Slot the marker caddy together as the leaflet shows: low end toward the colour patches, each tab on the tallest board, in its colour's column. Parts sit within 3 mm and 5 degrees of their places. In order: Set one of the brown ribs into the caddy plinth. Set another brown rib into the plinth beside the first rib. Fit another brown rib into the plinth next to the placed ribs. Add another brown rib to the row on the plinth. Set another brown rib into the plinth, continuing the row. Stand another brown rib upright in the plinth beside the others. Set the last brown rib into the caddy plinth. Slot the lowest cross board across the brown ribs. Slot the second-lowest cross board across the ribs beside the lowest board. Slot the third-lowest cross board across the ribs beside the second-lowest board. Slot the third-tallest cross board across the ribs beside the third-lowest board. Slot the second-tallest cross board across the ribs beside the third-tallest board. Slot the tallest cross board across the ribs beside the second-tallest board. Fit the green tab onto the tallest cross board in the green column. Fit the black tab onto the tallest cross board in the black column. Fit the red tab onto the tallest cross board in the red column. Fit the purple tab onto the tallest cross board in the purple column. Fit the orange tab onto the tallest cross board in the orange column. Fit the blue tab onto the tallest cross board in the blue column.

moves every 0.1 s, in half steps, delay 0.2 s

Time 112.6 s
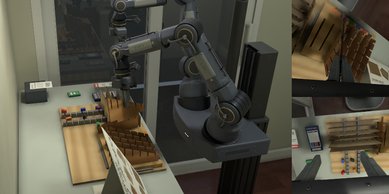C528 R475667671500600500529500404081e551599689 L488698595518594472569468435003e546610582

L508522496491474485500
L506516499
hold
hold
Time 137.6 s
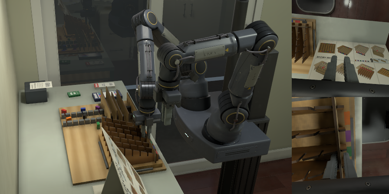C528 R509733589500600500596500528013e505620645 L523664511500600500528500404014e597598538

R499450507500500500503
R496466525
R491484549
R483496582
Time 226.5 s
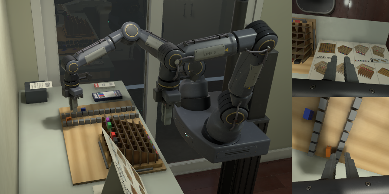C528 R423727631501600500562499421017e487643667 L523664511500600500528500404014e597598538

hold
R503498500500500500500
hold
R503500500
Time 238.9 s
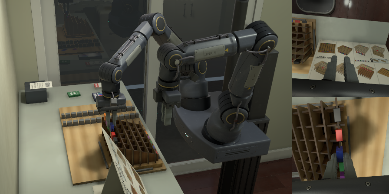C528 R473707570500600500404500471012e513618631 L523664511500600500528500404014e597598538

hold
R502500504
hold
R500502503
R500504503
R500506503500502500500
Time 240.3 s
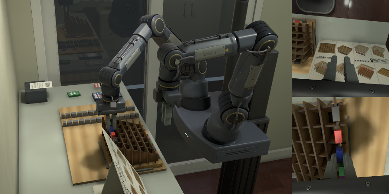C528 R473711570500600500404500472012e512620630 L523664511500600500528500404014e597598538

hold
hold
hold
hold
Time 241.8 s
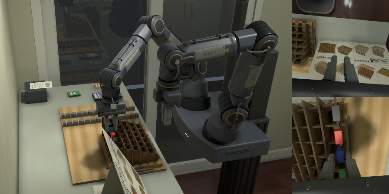C528 R473712570501600500404501472022e512620630 L523664511500600500528500404014e597598538

R502412514499500502540
R501406537500500500540
R504412565500500500527
R505440599e522458584
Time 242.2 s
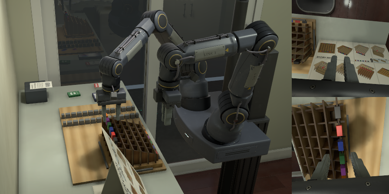C528 R473696573500600500404500472057e516614636 L523664511500600500528500404014e597598538

R506466620
R505486632
R507496636
R508500631
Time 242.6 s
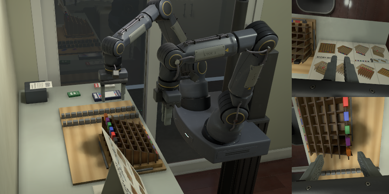C528 R474687597500600499404499472070e522605655 L523664511500600500528500404014e597598538

R508498631
R505498625
R505500612
R505500581
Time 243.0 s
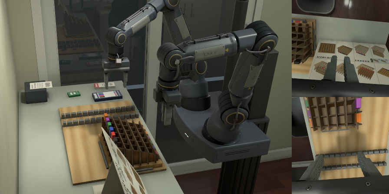C528 R475687621500600499404500472070e529601668 L523664511500600500528500404014e597598538

R503498551
R501498524
hold
hold
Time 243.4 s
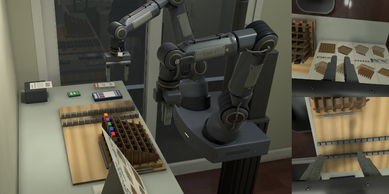C528 R475687636500600500404500472070e536600677 L523664511500600500528500404014e597598538

hold
hold
hold
R503500500
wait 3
L502498501500498500540
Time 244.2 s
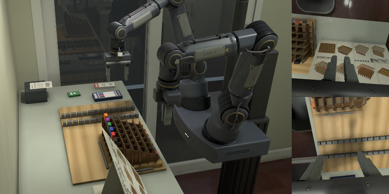C528 R475687636500600500404500472070e536600677 L523664511500600500528500404014e597598538

L502498501500498500540
L502498501500500500540
L503500502500502500540
L503500502500500500540
L502498501500500500532
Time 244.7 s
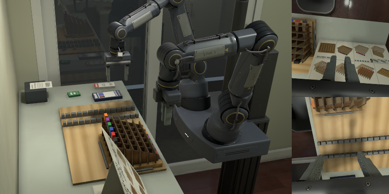C528 R475687636500600500404500472070e536600677 L523664511500600500529500404024e597598538

hold
hold
hold
R503498500
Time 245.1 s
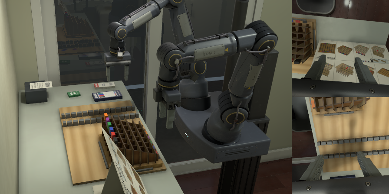C528 R475687636500600500404500472070e536600677 L523664511500600500528500404066e596598538

hold
hold
hold
hold
hold
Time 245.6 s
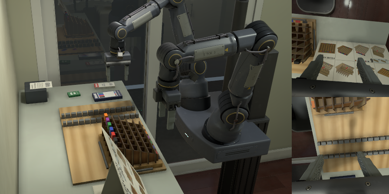C528 R476687636500600500404500472070e536600677 L523664511500600500528500404070e596598538

hold
hold
hold
hold
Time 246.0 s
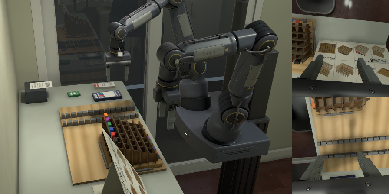C528 R475687636500600500404500472070e536600677 L523664511500600500528500404070e596598538

hold
hold
hold
hold
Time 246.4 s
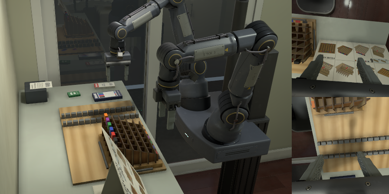C528 R475687636500600500404500472070e536600677 L523664511500600500528500404070e596598538

done
